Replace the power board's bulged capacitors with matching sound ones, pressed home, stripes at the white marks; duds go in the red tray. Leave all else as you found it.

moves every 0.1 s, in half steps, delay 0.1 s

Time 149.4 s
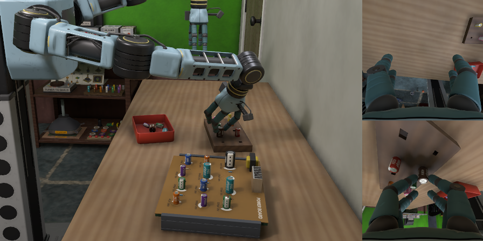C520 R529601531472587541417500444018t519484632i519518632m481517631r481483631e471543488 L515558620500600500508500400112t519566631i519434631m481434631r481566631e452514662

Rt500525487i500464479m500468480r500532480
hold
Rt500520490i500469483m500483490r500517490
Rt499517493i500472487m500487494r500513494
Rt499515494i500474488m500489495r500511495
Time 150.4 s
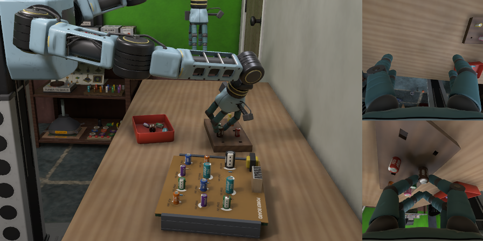C520 R529601531472587541417500444015t519486631i519517631m481506627r481494627e471543488 L515558620500600500508500400112t519566631i519434631m481434631r481566631e452514662

R496442501t500517493i500473487m500488494r500512494
R498414500t500520490i500468483m500483490r500517490
R497404484500518500500
R499412454500546500500t500519491i500469484m500484491r500516491
R497436419500576502500
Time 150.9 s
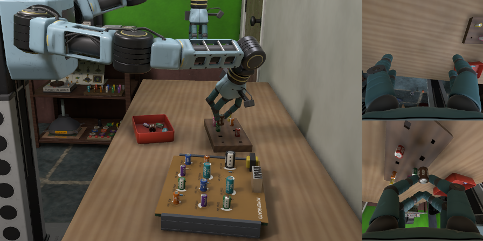C520 R529589531473587542416500445014t519487631i519517631m481506627r481495627e471538485 L515558620500600500508500400112t519566631i519434631m481434631r481566631e452514662

R499460395502598502500e425482370
R500478383502608502500
R501488376502614502500
R499492377502614502500
R500494374503616504500
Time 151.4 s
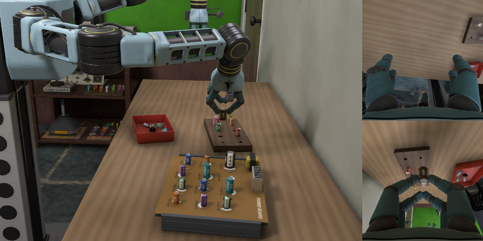C520 R530581513500587550400500500014t519487631i519517631m481506627r481495627e455534459 L515558620500600500508500400112t519566631i519434631m481434631r481566631e452514662

R498498375503614504500
R498500373502616502500
R498502373502616502500
R498504371502616500500
R496508371502614500500
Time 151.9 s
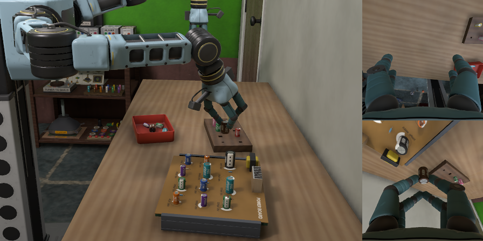C520 R532581483539586532440498580014t519487631i519517631m481506627r481495627e436533445 L515558620500600500508500400112t519566631i519434631m481434631r481566631e452514662

R494510371500614500500
R493524392500598500500
R496546424500570500500
R497562458500540500500
R497568484
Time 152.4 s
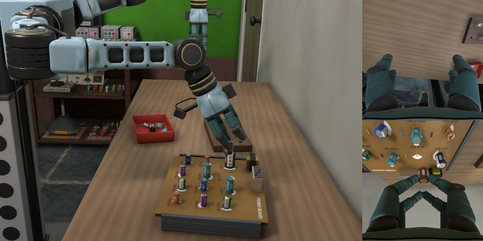C520 R531585458551586498510496599014t519487631i519517631m481506627r481495627e428533442 L515558620500600500508500400112t519566631i519434631m481434631r481566631e452514662

R497552496
R496532501500502500500
hold
hold
hold
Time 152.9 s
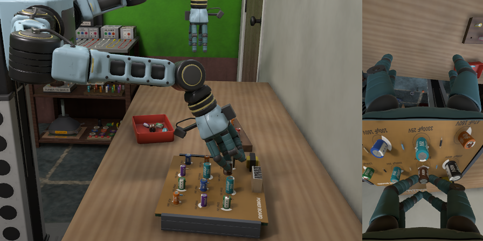C520 R531595455551586494518496598014t519487631i519517631m481506627r481495627e429535442 L515558620500600500508500400112t519566631i519434631m481434631r481566631e452514662

hold
hold
R499496504
hold
R501496504
Rt500518492i499468483
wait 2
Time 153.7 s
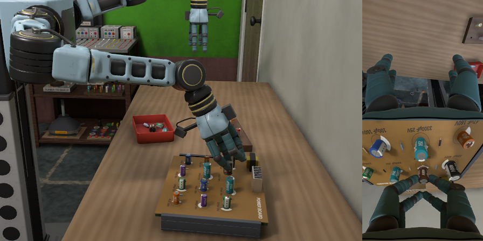C520 R531595456551586494518496598014t519487631i519517631m481506627r481495627e429535443 L515558620500600500508500400112t519566631i519434631m481434631r481566631e452514662

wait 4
R498502502498500500500
R498506502
R498508502
R498508500498500498500
R498506500
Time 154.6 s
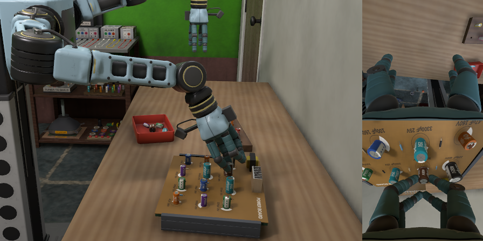C520 R532596456550586493518497598014t519487631i519517631m481506627r481495627e430535443 L515558620500600500508500400112t519566631i519434631m481434631r481566631e452514662

R496506501
hold
hold
hold
hold
